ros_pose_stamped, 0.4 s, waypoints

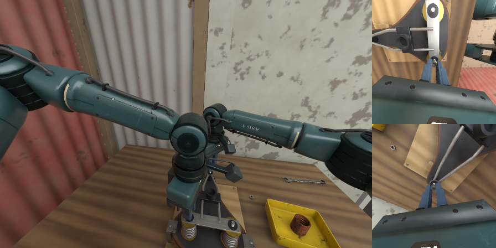R 513 -5 128, 1 -1 -100, -71 70 -1, 12. L 323 46 155, 1 0 -100, -97 25 -1, 12. Base. Camera 120 17 469, 90 17 -40, 18 -98 0
right_pose: {position: {x: 0.5131, y: -0.0055, z: 0.1280}, orientation: {x: -0.388, y: 0.922, z: -0.006, w: 0.002}}
right_gripper: {position: 0.0122}
left_pose: {position: {x: 0.3232, y: 0.0462, z: 0.1547}, orientation: {x: -0.614, y: 0.789, z: -0.003, w: 0.003}}
left_gripper: {position: 0.0122}
base: {forward: 0.0000, left: 0.0000, turn_left: 0.000}

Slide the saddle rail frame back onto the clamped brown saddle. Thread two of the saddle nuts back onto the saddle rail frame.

right_pose: {position: {x: 0.5130, y: -0.0055, z: 0.1197}, orientation: {x: -0.387, y: 0.922, z: -0.006, w: 0.003}}
right_gripper: {position: 0.0000}
left_pose: {position: {x: 0.3233, y: 0.0463, z: 0.1455}, orientation: {x: -0.615, y: 0.789, z: -0.003, w: 0.003}}
left_gripper: {position: 0.0002}
base: {forward: -0.0002, left: 0.0001, turn_left: 0.000}
